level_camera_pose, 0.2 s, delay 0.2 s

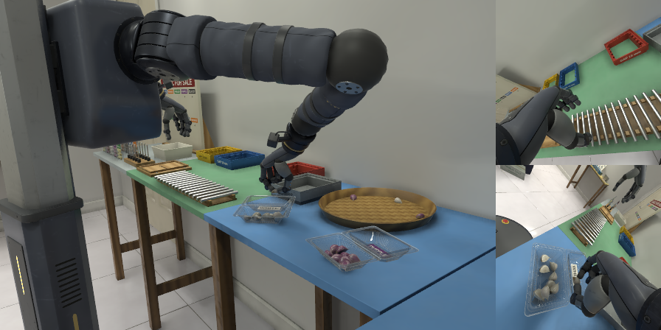R 59 294 963, 5 100 5, -69 0 72, 3, tips 17 33 107, 18 58 108, 7 44 67, -10 41 60, -21 40 54. L -245 167 1283, 0 100 0, -65 0 -76, 60, tips 15 -10 124, 21 -84 125, 4 -84 125, -12 -85 122, -27 -87 109. Camera 352, -1 22 98, 100 5 0
R515574491505600505431500572003t500500500i500500500m500500500r500500500l500500500 L439542571500600500435500424060t500500500i500500500m500500500r500500500l500500500

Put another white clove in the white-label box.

R499580488500600500428500569000t500502499i501496498r500501501l500500501
